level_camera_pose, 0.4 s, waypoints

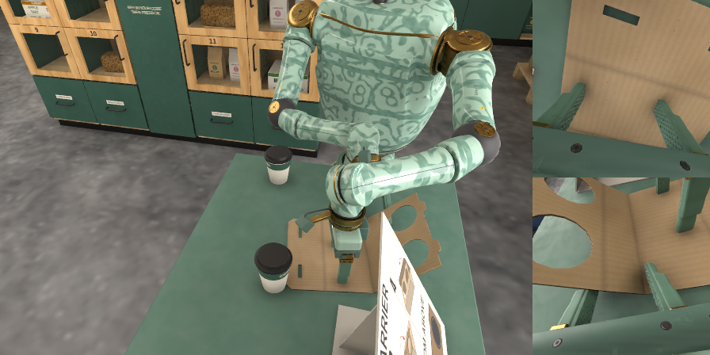R 231 646 625, 2 57 -82, -100 6 2, 58. L 136 651 516, -1 100 0, 1 0 100, 85. Base. Camera 666, -2 63 78, 100 3 0
R558662406502557418400506502058 L534663379499600500501500600085 B500500500

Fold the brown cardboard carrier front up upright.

R555662406501557418400505502039 L534664379499600499501501600086
